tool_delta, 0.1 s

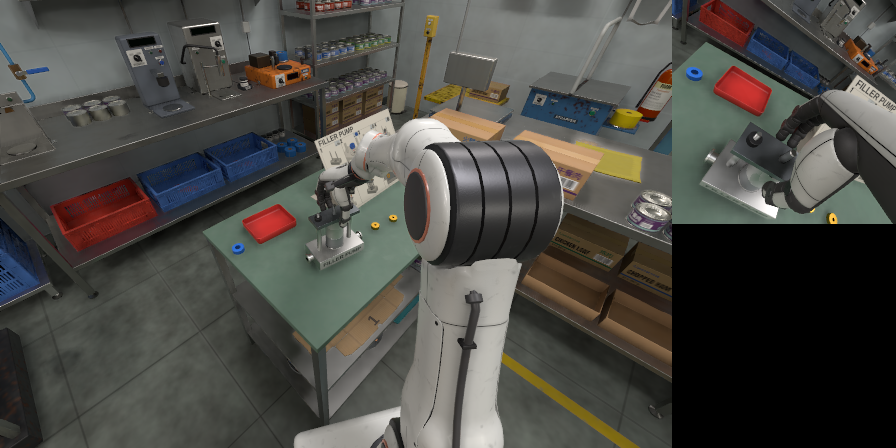R -4 573 680, -2 100 1, -54 -2 84, 68, tips 21 22 177, 34 111 178, 8 111 178, -14 57 94, -30 55 84. Base. Head -13 42. Camera 743, 0 67 74, 100 0 0

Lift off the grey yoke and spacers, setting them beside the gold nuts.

R500500500500500500499t500502500i500499500m500499500r500500500l501500499 B500500500 E500500
